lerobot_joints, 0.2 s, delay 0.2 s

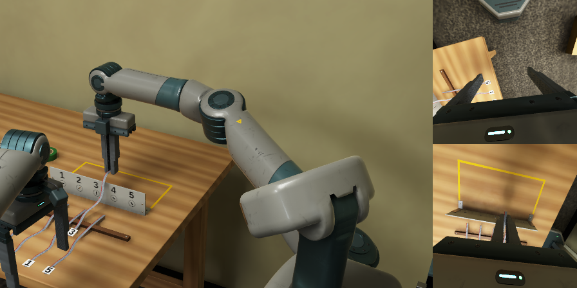R joints 107 37 -118 42 112 -89 -97, 758 -500 99, -1 0 -100, -99 -14 1, 7. L joints 100 1 -86 72 98 -97 72, 630 -95 122, 0 0 -100, 0 100 0, 128. Torso joints 551. Camera -53 525 879, 39 -79 -47, -88 -46 5
{"right_j1.pos": 107.0, "right_j2.pos": 37.4, "right_j3.pos": -117.6, "right_j4.pos": 42.1, "right_j5.pos": 111.8, "right_j6.pos": -89.2, "right_j7.pos": -96.9, "right_grip.pos": 5, "left_j1.pos": 99.8, "left_j2.pos": 1.0, "left_j3.pos": -86.3, "left_j4.pos": 72.5, "left_j5.pos": 98.1, "left_j6.pos": -96.5, "left_j7.pos": 72.3, "left_grip.pos": 100, "t1.pos": 551.0}

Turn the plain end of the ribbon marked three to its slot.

{"right_j1.pos": 105.5, "right_j2.pos": 37.8, "right_j3.pos": -117.2, "right_j4.pos": 41.4, "right_j5.pos": 111.1, "right_j6.pos": -87.8, "right_j7.pos": -98.9, "right_grip.pos": 5, "left_j1.pos": 99.8, "left_j2.pos": 1.0, "left_j3.pos": -86.3, "left_j4.pos": 72.5, "left_j5.pos": 98.1, "left_j6.pos": -96.6, "left_j7.pos": 72.4, "left_grip.pos": 100, "t1.pos": 551.0}
